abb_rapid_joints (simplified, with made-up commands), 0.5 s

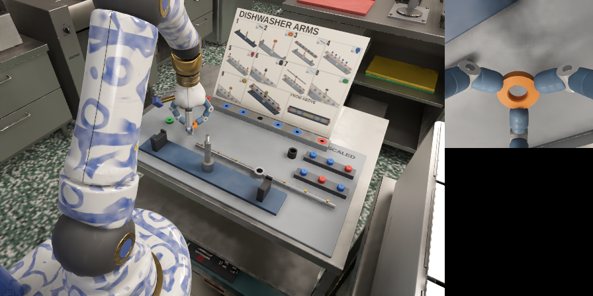R joints -9 28 12 103 -8 49 -7, 495 143 45, 1 -1 -100, 85 53 0, 30, tips 0 -23 132, 20 12 132, -19 11 132. Torso joints 518. Base. Camera -49 -270 598, 64 36 -68, 51 -86 3
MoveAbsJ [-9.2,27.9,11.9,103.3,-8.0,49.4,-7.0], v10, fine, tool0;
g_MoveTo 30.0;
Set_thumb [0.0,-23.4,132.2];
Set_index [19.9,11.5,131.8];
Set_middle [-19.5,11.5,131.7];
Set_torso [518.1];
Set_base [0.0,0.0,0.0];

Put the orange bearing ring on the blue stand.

MoveAbsJ [-3.6,12.4,8.3,111.3,-2.5,56.3,-1.4], v300, fine, tool0;
g_MoveTo 15.2;
Set_thumb [0.0,-20.1,130.9];
Set_index [15.6,8.8,129.8];
Set_middle [-16.0,9.6,130.2];
Set_base [-0.1,-0.1,0.0];
